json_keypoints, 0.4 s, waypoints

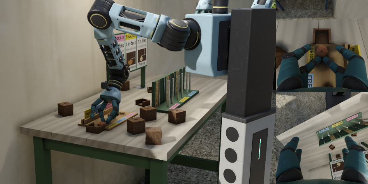R 370 -296 370, 0 0 -100, 0 100 0, 112, tips 19 -66 131, 19 66 131, -19 66 131, -19 -66 131. L 316 384 35, -23 57 -79, 93 37 0, 62, tips 18 42 131, 19 -36 132, -19 -9 131, -19 9 131. Base. Camera -871 1238 498, 73 -64 -24, -66 -75 0
{"right": {"points": [370.4, -295.9, 490.1, 370.1, -361.6, 370.0, 370.4, -229.9, 370.2], "thumb": [18.6, -65.8, 131.2], "index": [18.6, 65.7, 131.2], "middle": [-18.6, 65.7, 131.2], "ring": [-18.6, -65.7, 131.2]}, "left": {"points": [342.6, 315.3, 129.6, 353.7, 398.8, 34.8, 277.4, 368.8, 34.9], "thumb": [18.2, 42.1, 131.0], "index": [18.6, -36.0, 131.9], "middle": [-18.6, -9.5, 131.1], "ring": [-18.6, 9.2, 131.1]}, "base": [0.0, 0.0, 0.000]}

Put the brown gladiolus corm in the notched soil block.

{"right": {"points": [370.2, -295.8, 490.1, 370.0, -361.5, 370.1, 370.3, -229.8, 370.2]}, "left": {"points": [342.6, 315.3, 129.6, 357.2, 400.2, 34.8, 273.8, 367.5, 34.9], "thumb": [18.2, 42.8, 130.8], "index": [18.6, -42.4, 131.0], "middle": [-18.6, -8.3, 130.6], "ring": [-18.6, 8.3, 130.9]}}
